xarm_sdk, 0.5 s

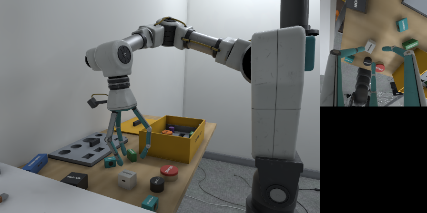R 390 87 87, -11 -5 -99, -5 -100 6, 63, tips 0 -38 199, 32 19 200, -33 19 199. Base. Camera 78 539 343, 42 -89 -19, -90 -43 2
arm.set_servo_cartesian([389.8, 87.1, 86.7, 176.5, 6.0, -3.5])
arm.set_gripper_position(304)
arm.move_thumb(0.0, -37.9, 199.3)
arm.move_index(32.1, 19.0, 199.6)
arm.move_middle(-32.8, 18.6, 199.3)
base.move(0.0, 0.0, 0.0)

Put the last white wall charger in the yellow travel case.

arm.set_servo_cartesian([386.3, 112.0, 66.9, 176.6, 6.1, -2.5])
arm.set_gripper_position(305)
arm.move_thumb(0.0, -37.7, 199.3)
arm.move_index(32.4, 19.2, 199.7)
arm.move_middle(-33.2, 18.7, 199.4)
base.move(-0.1, 0.1, 0.0)
